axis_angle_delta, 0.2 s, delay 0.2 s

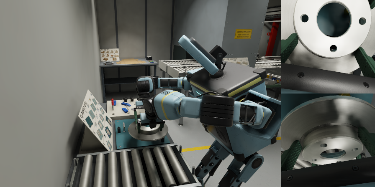R 466 -86 116, 2 41 -91, -100 6 1, 110. L 472 13 116, -4 -40 -91, -100 6 2, 110. Base. Camera 692 805 622, -20 -92 -34, -98 21 -1

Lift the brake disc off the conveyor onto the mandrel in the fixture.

right position: -1.1 -6.9 0.8; rotation: 0.46 -0.11 -0.88 5.6; gripper: 11.0
left position: -0.3 -9.2 0.9; rotation: -0.45 -0.07 -0.89 6.1
base: 0.0 0.0 0.0
